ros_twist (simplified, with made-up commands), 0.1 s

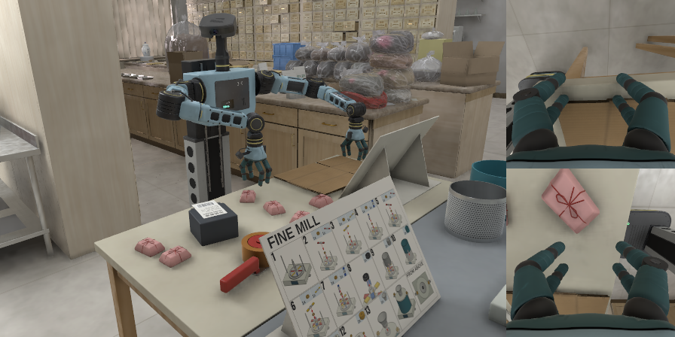R 445 -174 856, 0 0 -100, -100 -3 0, 70, tips 19 -43 131, 19 43 131, -19 43 131, -19 -43 131. L 477 435 816, 1 0 -100, 100 -7 1, 69, tips 19 43 131, 19 -42 131, -19 -43 131, -19 43 131. Base. Camera 1522 -1144 1396, -71 63 -33, 67 74 -3

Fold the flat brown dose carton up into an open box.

right_twist: {linear: {x: 0.000, y: 0.000, z: 0.000}, angular: {x: 0.00, y: 0.00, z: 0.00}}
right_gripper: {position: 0.069}
right_thumb: {thumb_x: 0.000, thumb_y: 0.000, thumb_z: 0.000}
right_index: {index_x: 0.000, index_y: 0.000, index_z: 0.000}
right_middle: {middle_x: 0.000, middle_y: 0.000, middle_z: 0.000}
right_ring: {ring_x: 0.000, ring_y: 0.000, ring_z: 0.000}
left_twist: {linear: {x: -0.007, y: -0.128, z: 0.003}, angular: {x: 0.00, y: 0.00, z: 0.00}}
left_gripper: {position: 0.070}
left_thumb: {thumb_x: 0.000, thumb_y: 0.000, thumb_z: 0.000}
left_index: {index_x: 0.000, index_y: 0.000, index_z: 0.000}
left_middle: {middle_x: 0.000, middle_y: 0.000, middle_z: 0.000}
left_ring: {ring_x: 0.000, ring_y: 0.000, ring_z: 0.000}
cmd_vel: {linear: {x: 0.000, y: 0.000}, angular: {z: 0.00}}
